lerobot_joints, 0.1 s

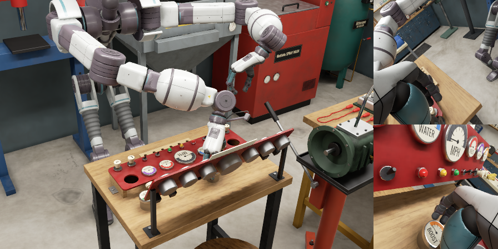R joints 118 -2 -108 62 64 -92 118, 872 114 870, 1 -2 -100, 62 -79 2, 66, tips 21 15 154, 34 101 155, 9 101 155. L joints 123 74 -92 99 128 -82 -76, 619 390 1032, 0 -1 -100, 17 99 -1, 30, tips 21 -32 153, 34 -83 155, 9 -83 154. Torso joints 421. Base. Camera 1916 -585 1806, -75 42 -51, 47 88 3
{"right_j1.pos": 118.1, "right_j2.pos": -1.6, "right_j3.pos": -107.9, "right_j4.pos": 61.7, "right_j5.pos": 64.2, "right_j6.pos": -91.8, "right_j7.pos": 118.4, "right_grip.pos": 55, "right_thumb_x.pos": 21.1, "right_thumb_y.pos": 14.8, "right_thumb_z.pos": 153.8, "right_index_x.pos": 34.0, "right_index_y.pos": 100.9, "right_index_z.pos": 155.1, "right_middle_x.pos": 9.1, "right_middle_y.pos": 101.1, "right_middle_z.pos": 154.8, "left_j1.pos": 123.1, "left_j2.pos": 73.5, "left_j3.pos": -91.7, "left_j4.pos": 99.1, "left_j5.pos": 127.8, "left_j6.pos": -82.0, "left_j7.pos": -76.0, "left_grip.pos": 25, "left_thumb_x.pos": 21.2, "left_thumb_y.pos": -32.5, "left_thumb_z.pos": 152.9, "left_index_x.pos": 33.9, "left_index_y.pos": -83.0, "left_index_z.pos": 154.8, "left_middle_x.pos": 9.3, "left_middle_y.pos": -83.1, "left_middle_z.pos": 154.4, "t1.pos": 420.6, "forward.pos": 0.0, "left.pos": 0.0, "turn_left.pos": 0.0}

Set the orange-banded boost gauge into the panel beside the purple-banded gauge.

{"right_j1.pos": 118.2, "right_j2.pos": -1.6, "right_j3.pos": -108.0, "right_j4.pos": 61.8, "right_j5.pos": 64.2, "right_j6.pos": -91.8, "right_j7.pos": 118.4, "right_grip.pos": 51, "right_thumb_x.pos": 21.1, "right_thumb_y.pos": 19.8, "right_thumb_z.pos": 153.8, "right_index_x.pos": 34.0, "right_index_y.pos": 98.9, "right_index_z.pos": 155.1, "right_middle_x.pos": 9.1, "right_middle_y.pos": 99.1, "right_middle_z.pos": 154.8, "left_j1.pos": 123.1, "left_j2.pos": 73.5, "left_j3.pos": -91.7, "left_j4.pos": 99.1, "left_j5.pos": 127.8, "left_j6.pos": -82.0, "left_j7.pos": -76.0, "left_grip.pos": 25, "left_thumb_x.pos": 20.8, "left_thumb_y.pos": -33.1, "left_thumb_z.pos": 153.5, "left_index_x.pos": 33.9, "left_index_y.pos": -82.9, "left_index_z.pos": 154.9, "left_middle_x.pos": 9.3, "left_middle_y.pos": -83.4, "left_middle_z.pos": 154.4, "t1.pos": 420.6, "forward.pos": 0.0, "left.pos": 0.0, "turn_left.pos": 0.0}
